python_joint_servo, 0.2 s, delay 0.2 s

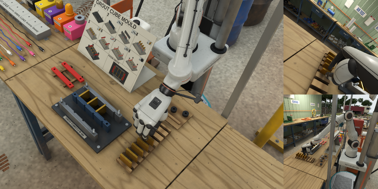R joints -31 17 119 -81 25 91, 606 259 75, 10 0 -100, 100 0 10, 2, tips 22 50 176, 22 83 178, 9 62 105, -14 57 94, -30 55 84. Torso joints 493. Base. Camera 1090 584 1011, -50 -40 -77, -69 72 7
arm.servo_j([-0.548, 0.296, 2.075, -1.410, 0.436, 1.593])
arm.gripper.move(0.002)
arm.move_thumb(0.022, 0.050, 0.176)
arm.move_index(0.022, 0.083, 0.178)
arm.move_middle(0.009, 0.062, 0.105)
arm.move_ring(-0.014, 0.057, 0.094)
arm.move_little(-0.030, 0.055, 0.084)
torso.move(0.493)
base.move(0.000, 0.000, 0.000)

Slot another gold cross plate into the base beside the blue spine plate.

arm.servo_j([-0.544, 0.319, 2.078, -1.457, 0.420, 1.653])
arm.move_middle(0.009, 0.063, 0.105)
